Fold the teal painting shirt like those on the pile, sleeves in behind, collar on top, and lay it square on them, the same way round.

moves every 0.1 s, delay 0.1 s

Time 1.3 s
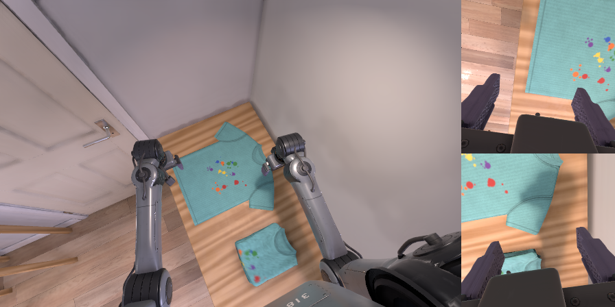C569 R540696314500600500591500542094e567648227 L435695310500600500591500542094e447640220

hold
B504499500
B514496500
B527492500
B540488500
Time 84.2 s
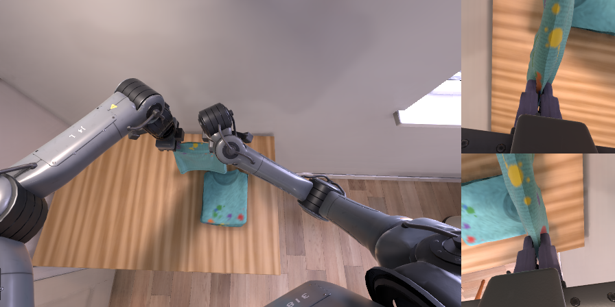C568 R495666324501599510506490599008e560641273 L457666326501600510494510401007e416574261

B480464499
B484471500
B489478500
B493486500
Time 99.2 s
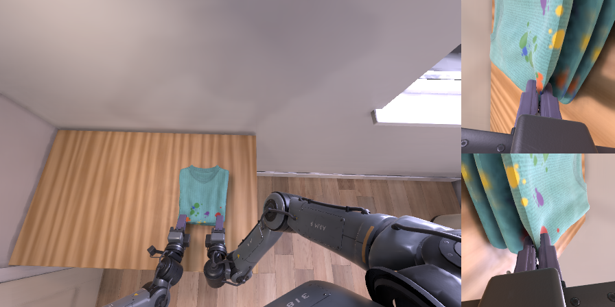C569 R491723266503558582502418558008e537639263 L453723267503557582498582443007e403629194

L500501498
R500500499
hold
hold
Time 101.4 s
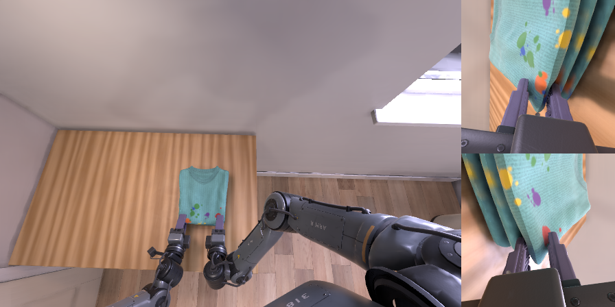C569 R491724265503558582502418558027e538639263 L453724266503557582498582443026e403629194

R500499492e499499500 L500499492
R500498491e498499500 L500498491
R499497490e497499499 L500498490
R499497489e497499498 L500497488
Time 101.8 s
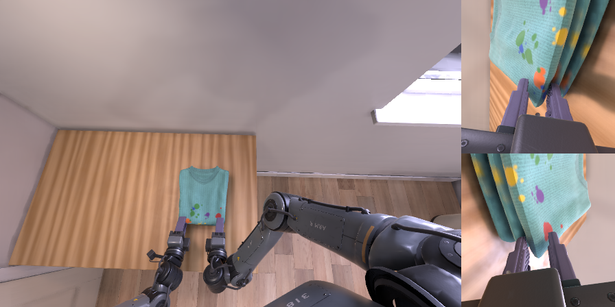C569 R491723262503558582502418557027e537639263 L453723263503557582498582443026e402629192

R500497488e497499498 L499497488
R500497489e497500498 L499497489
R500496489e497499498 L500495489
R500495490e497499499 L500495490e497498489
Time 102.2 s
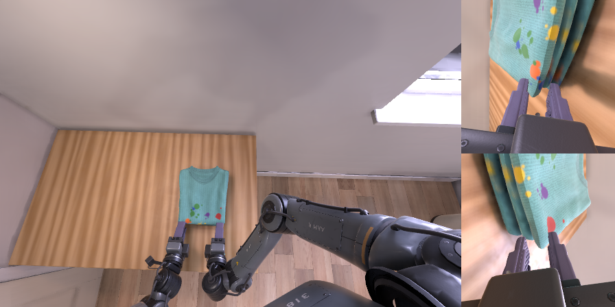C569 R491722257502558582502418558027e535639262 L453722258503557582498582443026e401628189

R499495490e497499499 L500496491e498499486
R499496491e498499499 L500496491e498499488
R499496493e499499500 L500495493e498498492
R500497495e499500500 L500496495
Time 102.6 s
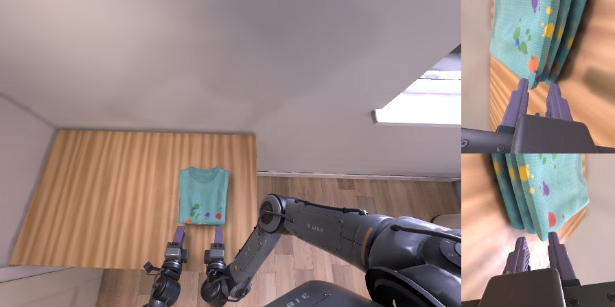C569 R491720252502558582502418557027e534638261 L453720254503557582498582443026e400627185

R500498498e499500500
L500500499
hold
L500500500
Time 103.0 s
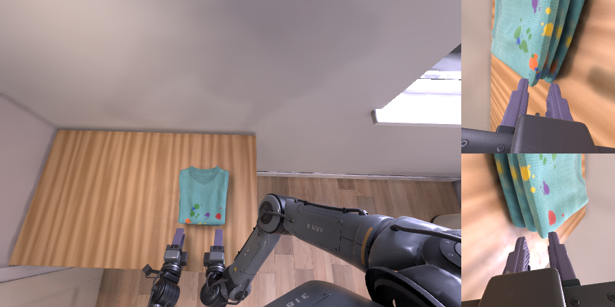C569 R491719251503558582502418558027e534638261 L453719252503557582498582443026e400627183

R500500500500500500540 L500499500499500500540
R500498498498500500540 L499497498498500500540
R500495496496500500540 L498495497496500500540
R500493495495500500540e505498511 L497494495495500500540
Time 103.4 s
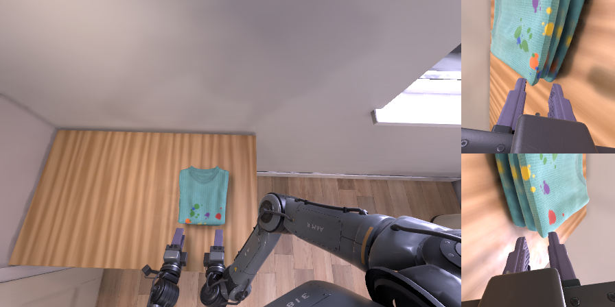C569 R491718250502559580502420559027e534638262 L453718252503559581498581441038e399626183

R500492494494500500540e507499512 L496492494494500500540
R500490492493500500540e509499512 L496490492492500500534
R499489491492500501539e511499512 L495489492491500501500
R499488492491500501500e513500512 L495488492491500501500
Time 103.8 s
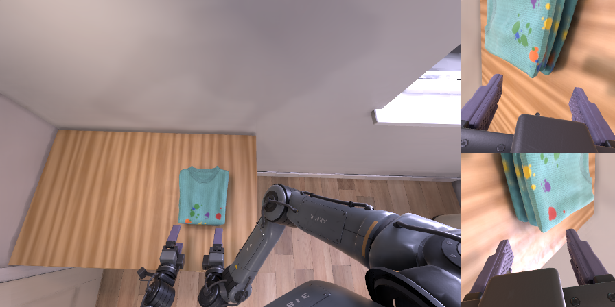C569 R491714247502567574502426567077e537637267 L451714249502567574498574433093e394621182

R500488492491500500500e514502510 L496488491491500500500
R500488490491500500500 L495488490491500500500
R500488489490500500500 L494487490490500500500
R500487490490500500500 L495487490490500500500
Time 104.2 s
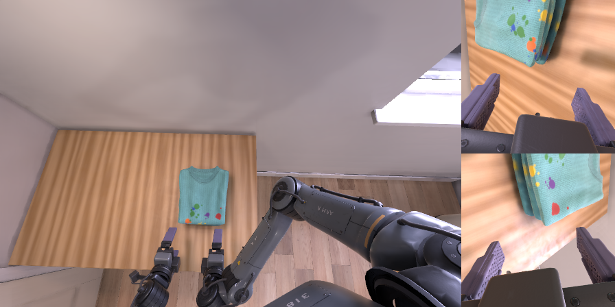C569 R490709243502577564503436577094e542638271 L449709244502577564497564423094e388613180

R499487491491500500500 L495487491491500500500
R500488491492500500500 L495488491491500500500
R500489491492501500500 L495489491491500500500
R500490491492501501500 L497490493492500500500
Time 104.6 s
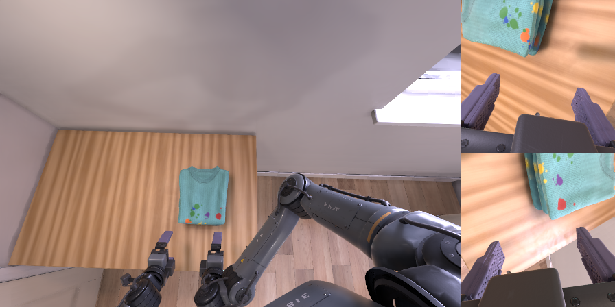C569 R490703239502585553503447585094e548639273 L447703240501585552497552415094e383605177

R500491492493500501500 L497491493493500500500
R500492494495500500500 L497492494494500500500
R499494496496500500500 L497494495495500500500
R500497498 L498497497497500500500
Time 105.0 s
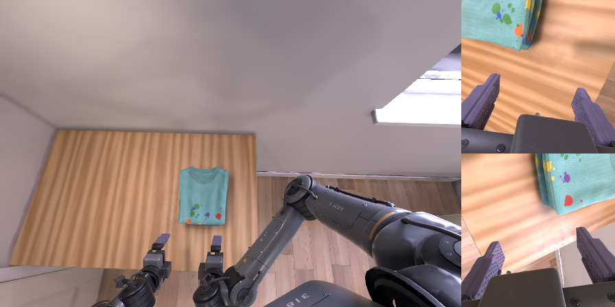C569 R490699236502590544503456590094e552640273 L445699237501590544497544410094e381599176

hold
hold
hold
hold
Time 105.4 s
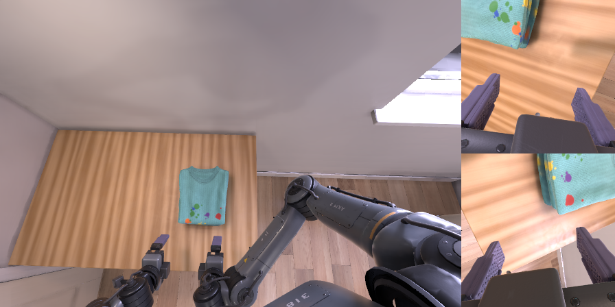C569 R490699235501590543504457590094e553640273 L445699237501591542497542409094e380598175

hold
hold
hold
hold
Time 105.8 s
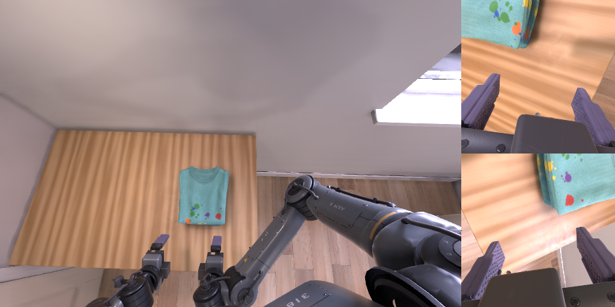C569 R490699236501590543503457590094e553640273 L445699237501591542497542409094e380598175

hold
hold
hold
hold
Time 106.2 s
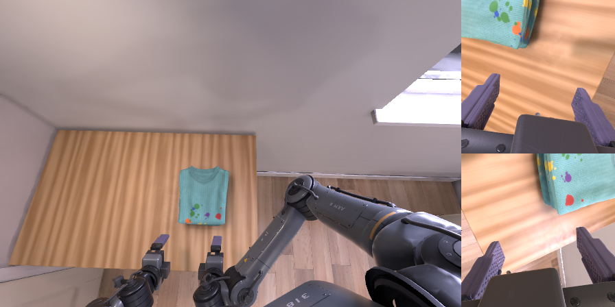C569 R490699236501590543503457590094e553640273 L445699237501591542497542409094e380598175

done
